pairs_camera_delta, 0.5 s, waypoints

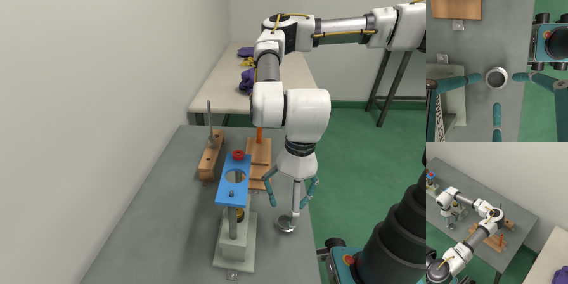R 195 178 581, 8 82 57, 77 32 -55, 64, tips 0 -38 199, 33 19 199, -33 19 199. Base. Camera 560, -7 -82 -57

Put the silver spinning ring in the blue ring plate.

position x=+2 y=+36 z=+25 rotation rx=-0.1 ry=-0.1 rz=+0.2 grip=+1 index index_x=+0 index_y=+0 index_z=+0 middle middle_x=+0 middle_y=+0 middle_z=+0 | base forward=+0 left=+0 turn_left=+0.0
